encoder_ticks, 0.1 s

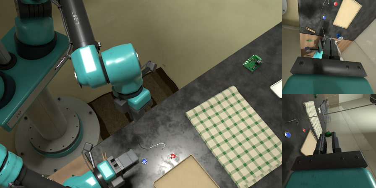R joints 10 42 91 89 64 -49, 689 -158 153, 45 89 -1, 1 1 100, 18. L joints -36 41 79 -22 58 -60, 664 -76 283, 25 -12 -96, 93 -23 27, 1. Camera 869 -393 1080, -25 41 -88, 88 48 -2
2164,2526,3085,3056,2781,1488,18,1638,2510,2944,1797,2710,1369,1

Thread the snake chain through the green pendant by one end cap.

2164,2526,3085,3056,2781,1487,0,1621,2494,2907,1799,2734,1373,0
